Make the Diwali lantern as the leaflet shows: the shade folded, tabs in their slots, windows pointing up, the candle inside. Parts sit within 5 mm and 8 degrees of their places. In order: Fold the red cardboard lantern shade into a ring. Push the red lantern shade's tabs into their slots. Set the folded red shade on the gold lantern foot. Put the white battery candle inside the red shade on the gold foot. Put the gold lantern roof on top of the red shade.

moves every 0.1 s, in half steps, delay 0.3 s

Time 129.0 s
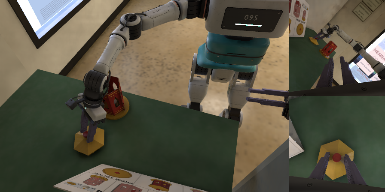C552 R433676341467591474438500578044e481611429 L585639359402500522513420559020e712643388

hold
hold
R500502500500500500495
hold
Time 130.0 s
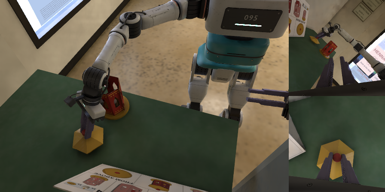C552 R433669341467590474438500578025e481609430 L585639359402500522513420559020e712644388

R512392528500498500500
R519408540e492458532
R525428553
R533448566502498499500
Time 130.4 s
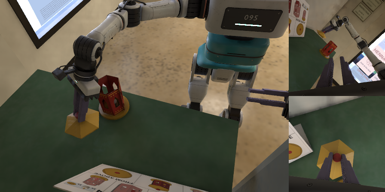C552 R435643345467591473437500577025e481599432 L585639359402500522513420559020e711643388

R539466581
R545484594
R549498603
R549506599501498497500
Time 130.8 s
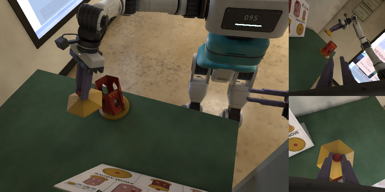C552 R441628358467590473436500577025e478593443 L585639359402500522513420559020e711644388

R543512586
R528526555
R513536525
R505526507502500499500
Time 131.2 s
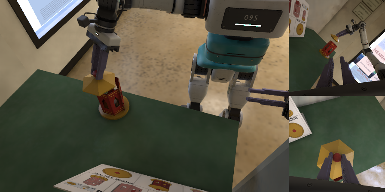C552 R451628379467590472435500576025e472599463 L585639359402500522513420559020e711644388

hold
hold
hold
R500500500
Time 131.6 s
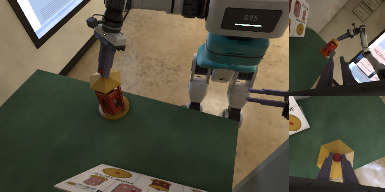C552 R454633384468591473435500576025e470604471 L585639359402500522513420559020e712644388

R500504500
R500510500
R500516500500498500500
R500518500
R500518500
R500518500
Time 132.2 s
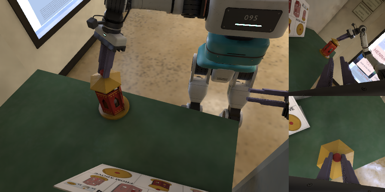C552 R454634384468591473435500576025e470604471 L585639359402500522513420559020e712644388

R498514501
hold
R500502500
hold
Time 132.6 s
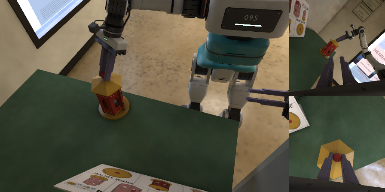C552 R454638384468591472434500575025e470605472 L585639359402500522513420559020e712644388

hold
R500500500500500500525
hold
hold
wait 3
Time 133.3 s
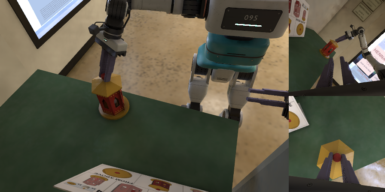C552 R454639384468591473434500575025e470606472 L585639359402500522513420559020e712644388

R500484500
R499452503
R489434511
R473438529
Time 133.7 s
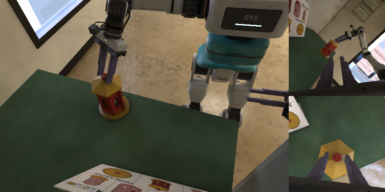C552 R454639384468591473434500575050e470606472 L585639359402500522513420559020e712644388

R455448548
R440456563
R449468554
R476486525
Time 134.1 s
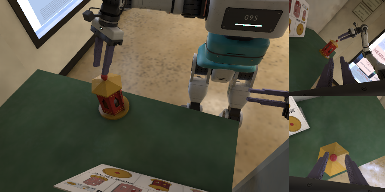C552 R451627387468591472434500575050e470603471 L585639359402500522513420559020e712644388

hold
R499500498
hold
hold
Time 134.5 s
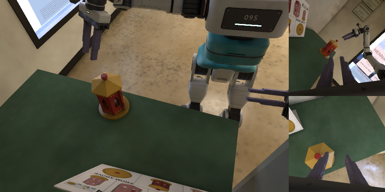C552 R442620398469591472434500575050e470605475 L585639359402500522513420559020e712644388

hold
hold
hold
hold
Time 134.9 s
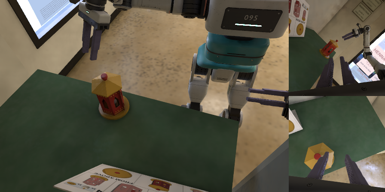C552 R441620397468591472434500575050e470604475 L585639359402500522513420559020e712644388

hold
hold
hold
hold
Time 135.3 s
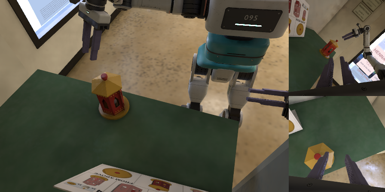C552 R441620397468591472434500575050e470604475 L585639359402500522513420559020e712644388

done
